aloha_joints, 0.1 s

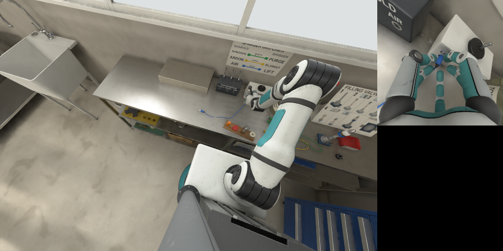R joints 7 56 105 -14 -31 113, 733 -54 89, 77 3 -64, -15 -96 -23, 31, tips 0 -24 147, 23 -8 146, 14 19 147, -14 18 146, -23 -8 146. Torso joints 806. Base. Camera 0 207 908, 38 13 -92, 33 -94 0
[0.128, 0.969, 1.838, -0.246, -0.547, 1.976, 0.20, 0.000, -0.024, 0.147, 0.023, -0.008, 0.146, 0.014, 0.019, 0.147, -0.014, 0.018, 0.146, -0.023, -0.008, 0.146, 0.806, 0.000, 0.000, 0.000]

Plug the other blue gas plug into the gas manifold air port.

[0.162, 0.892, 1.919, -0.567, -0.569, 2.106, 0.20, 0.000, -0.024, 0.147, 0.023, -0.008, 0.146, 0.014, 0.019, 0.147, -0.014, 0.018, 0.146, -0.022, -0.007, 0.146, 0.806, 0.000, 0.000, 0.000]
